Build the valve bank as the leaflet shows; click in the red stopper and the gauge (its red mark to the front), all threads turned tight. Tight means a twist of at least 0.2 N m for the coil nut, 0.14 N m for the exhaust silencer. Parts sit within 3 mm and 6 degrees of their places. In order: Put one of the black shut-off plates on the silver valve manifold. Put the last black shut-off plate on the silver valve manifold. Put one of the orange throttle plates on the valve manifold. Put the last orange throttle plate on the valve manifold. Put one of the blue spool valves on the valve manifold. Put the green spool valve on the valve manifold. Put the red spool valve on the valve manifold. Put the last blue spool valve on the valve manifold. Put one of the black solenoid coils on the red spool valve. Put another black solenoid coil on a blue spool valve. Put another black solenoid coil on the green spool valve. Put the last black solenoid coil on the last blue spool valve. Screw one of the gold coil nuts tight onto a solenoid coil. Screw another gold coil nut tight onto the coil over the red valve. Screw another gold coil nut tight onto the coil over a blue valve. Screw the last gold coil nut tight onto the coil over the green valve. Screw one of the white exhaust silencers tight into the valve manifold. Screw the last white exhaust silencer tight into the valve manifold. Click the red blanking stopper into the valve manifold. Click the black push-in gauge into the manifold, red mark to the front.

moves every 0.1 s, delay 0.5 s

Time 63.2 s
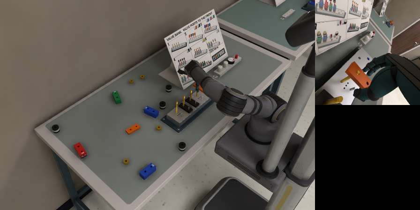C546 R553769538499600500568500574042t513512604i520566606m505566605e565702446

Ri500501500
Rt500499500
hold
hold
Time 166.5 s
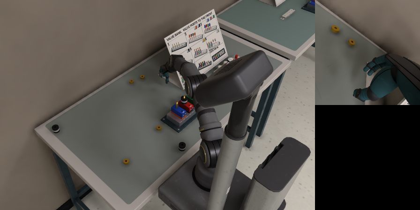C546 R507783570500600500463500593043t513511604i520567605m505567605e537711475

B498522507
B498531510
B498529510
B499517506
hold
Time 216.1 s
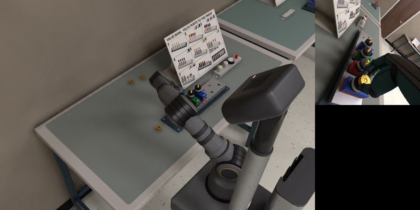C546 R521768513500600501592500538016t509526603i519552604m505556605e517697429

R501499497499518501500
R501499498499515501500t512524491i498494498m498484493
R501499498499514501500t513523491
R501499498500515501500t514522492m499485494
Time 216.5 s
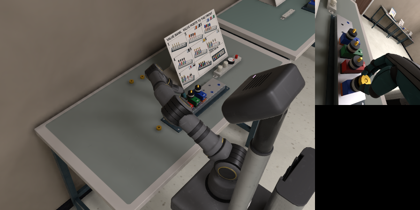C546 R521768513501600501600499493016t507526603i520551604m506557605e517706439

R501499498500515501500
R501499498500515501500t515521492m500486494
R500499499500498500500
hold
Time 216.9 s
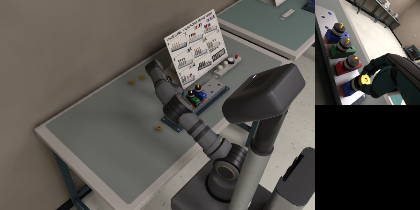C546 R521768513501600500596499473015t506526603i521551604m505557605e518710444

R500499499t516522491i497493497
hold
hold
Rt511517495i498494498m499489496
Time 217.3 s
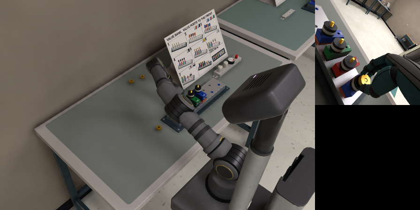C546 R522768513501600501591500458015t506526603i521551604m506557605e520712447

R501498499t504506499i499498500m500496499
Rt500499500i500501500m500501500
Rt500499500
Rt501499500i500502500m500502500
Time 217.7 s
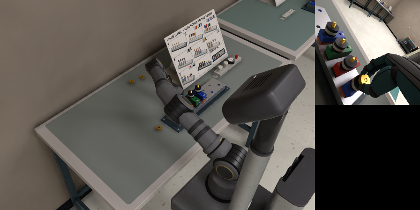C546 R521768513501600501594499465016t509526604i521552604m506557605e519711445

R500499500t501499500i500502500m500502500
Rt502495500i500505500m500504500
Rt503494500i499506500m500502500
Rt503496500
R500496500t503496501i499504501m500502500
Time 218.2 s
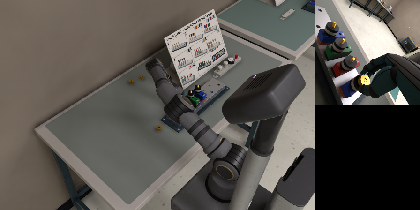C546 R522768513501600501594499465021t508523604i522554605m506558606e519711445

R500486501500499500500i499503501
R498479502500493500500t501498500
R493477506500482500500
R488481509500470500500
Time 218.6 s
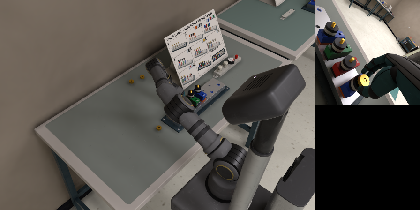C546 R521768513501600501594500465029t510518604i521559605m506562606e519711445

R483487511500460500500
R481493511500453500500
R480497510500450499500
R480500509500448499500
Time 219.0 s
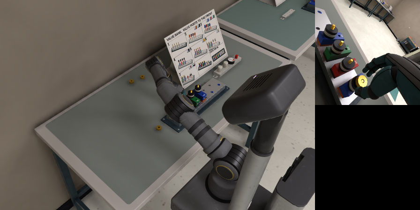C546 R521763513501600501595500468035t512516605i520563606m506563606e519709444

R480503508500448499500
R481505506500448500500
R483506503500449500500
R483507500500448500500
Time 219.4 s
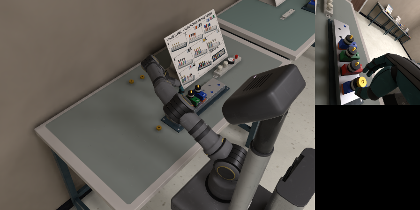C546 R516759517500600501599500512035t512515604i520563606m506563606e517702436

R484508498500448500500
R485509496500448500500
R487510494499449500500
R488511491499449500500
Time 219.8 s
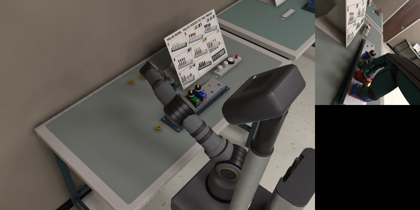C546 R509760519501600500575499566035t512515604i520563606m506563606e520694428

R489512488499449501500
R491513485499449501500
R493514483500449501500e552490526
R495515480500449501500e553496529
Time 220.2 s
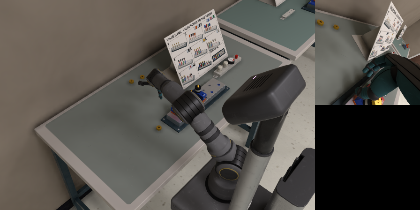C546 R504763518501600500526499597035t512515604i520563606m506563606e528685425

R496517477500449501500e554503532
R497519473499449502500e555510534
R498522471499449502500
R500524469499452503500
